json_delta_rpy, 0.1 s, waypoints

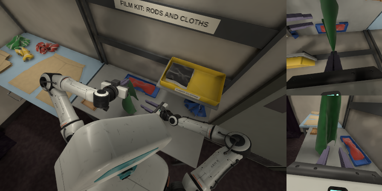R 440 93 145, 24 87 -42, 96 -27 0, 39. L 432 206 362, 81 9 -59, -11 99 0, 2. Base. Camera 79 -79 973, 44 22 -87, 44 -90 -1

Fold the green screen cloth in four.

{"right": {"position": {"x": 1.6, "y": 4.1, "z": -0.2}, "rotation": {"roll": 0.0, "pitch": 0.0, "yaw": 0.2}}, "left": {"position": {"x": 0.2, "y": -0.2, "z": -2.1}, "rotation": {"roll": 0.5, "pitch": 0.1, "yaw": 0.3}, "grip": 0.00}}
